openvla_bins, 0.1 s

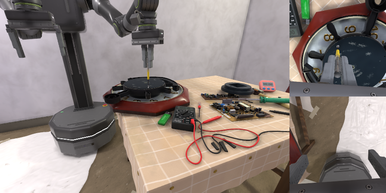R -346 -148 442, 3 93 37, -95 14 -28, 110. L 13 -125 511, 3 93 37, -87 -16 48, 10. Camera 795, -3 -93 -36

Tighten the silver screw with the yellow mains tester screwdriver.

128 128 128 128 128 128 255 128 128 128 128 128 128 3
